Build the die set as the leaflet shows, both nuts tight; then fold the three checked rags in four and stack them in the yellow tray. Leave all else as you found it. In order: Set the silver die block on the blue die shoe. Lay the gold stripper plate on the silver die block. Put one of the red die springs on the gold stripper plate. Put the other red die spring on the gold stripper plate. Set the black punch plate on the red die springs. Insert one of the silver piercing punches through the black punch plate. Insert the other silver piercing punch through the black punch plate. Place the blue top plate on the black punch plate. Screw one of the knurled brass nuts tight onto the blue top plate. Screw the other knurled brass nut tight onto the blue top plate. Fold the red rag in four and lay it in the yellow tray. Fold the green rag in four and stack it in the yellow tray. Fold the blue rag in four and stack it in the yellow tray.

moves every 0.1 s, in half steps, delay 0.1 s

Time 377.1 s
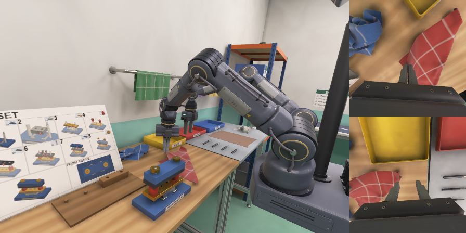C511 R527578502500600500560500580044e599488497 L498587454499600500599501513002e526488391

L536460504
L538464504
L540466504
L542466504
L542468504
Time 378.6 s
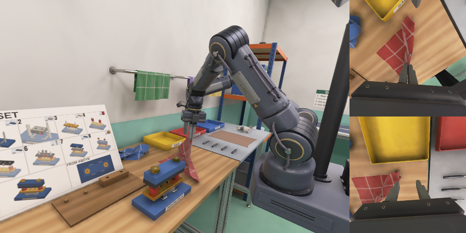C511 R527578502500600500560500580044e599488497 L527570457500600500599500513002e539473389

hold
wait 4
L510500500
L520502501500500502500
L530502501498500504500
L536502504498500504500
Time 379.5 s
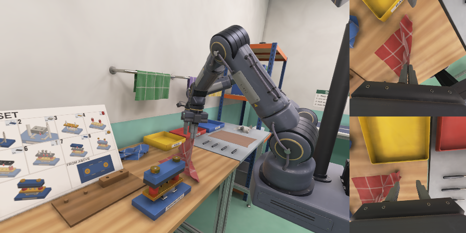C511 R527578502500600500560500580044e599488497 L531570457498600499599502513002e540472390

L542504506500500504500e505498510
L546504506500498504500
L546504504500498504500
L548504504500500504500
L546504504500500504500
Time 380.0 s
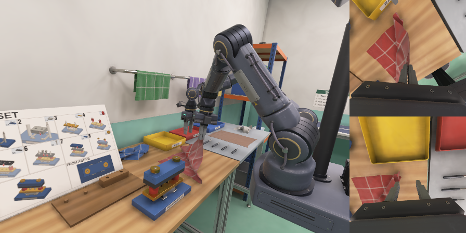C511 R527578502500600500560500580044e599488497 L543572459494600499599506514002e543471393

L546504506500500504500
L544508506500498506500
L544512504500498506500
L540520504498500506500
L536526504498500508500
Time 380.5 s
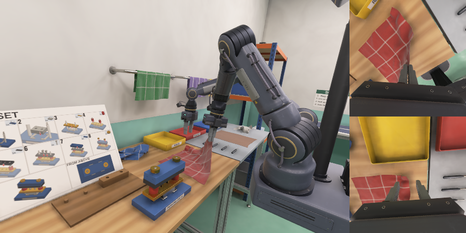C511 R527578502500600500560500580044e599488497 L553575461490599498598510514002e548470400

L532530504500500510500
L532532502500500510500
L530532503500500508500
L530532503500500508500
L528532501500500510500
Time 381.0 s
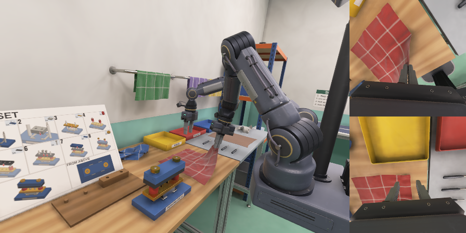C511 R527578502500600500560500580044e599488497 L561584462482598497597519514002e553472411

L528532501498500510500
L528532503498500508500
L528532503500500510500
L528532501500500510500
L528534501500500510500
